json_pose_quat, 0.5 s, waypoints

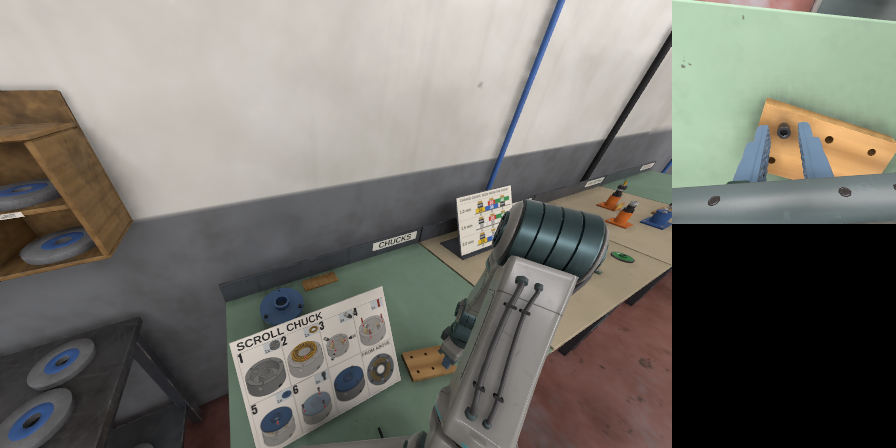R 349 -234 46, 0 0 -100, -50 87 0, 26. Base. Camera 13 143 773, 85 -6 -53, -7 -100 0
{"arm": {"position": [0.349, -0.234, 0.046], "rotation": [0.002, -0.259, 0.966, 0.001], "gripper": 0.026}, "base": [0.000, 0.000, 0.000]}

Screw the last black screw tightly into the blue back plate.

{"arm": {"position": [0.349, -0.234, 0.038], "rotation": [0.000, -0.253, 0.968, 0.001]}}
